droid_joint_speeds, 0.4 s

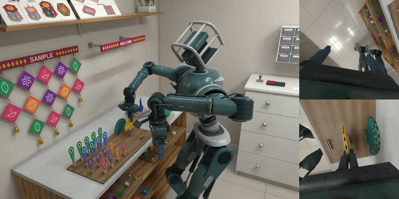R joints 97 60 -115 114 -95 71 4, 407 -270 884, 1 0 -100, 77 -64 1, 6. L joints -8 109 17 111 110 -91 26, 362 409 1081, 0 0 -100, 0 -100 0, 110. Torso joints 400. Base. Camera 534 1223 1632, -16 -91 -37, -98 19 -3

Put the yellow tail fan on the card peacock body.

[0.13, 0.63, 0.06, 0.00, 0.05, 0.22, -0.50, 1.00, 0.00, 0.00, 0.00, 0.00, 0.00, 0.00, 0.00, 0.00, 0.000, 0.000, 0.000, 0.000]
